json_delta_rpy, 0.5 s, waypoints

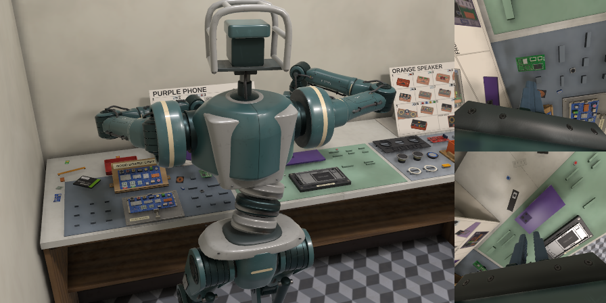R 401 -329 160, 1 1 -100, -49 -87 -1, 15. L 394 59 76, 0 0 -100, -92 39 0, 0. Base. Camera -1133 383 953, 84 -24 -48, -27 -96 1

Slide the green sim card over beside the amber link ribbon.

{"right": {"position": {"x": -0.1, "y": 0.0, "z": 0.1}}, "left": {"position": {"x": -61.8, "y": 176.3, "z": -0.8}, "rotation": {"roll": 0.2, "pitch": 0.1, "yaw": 35.1}}, "base": {"forward": -0.2, "left": -0.1, "turn_left": 0.0}}
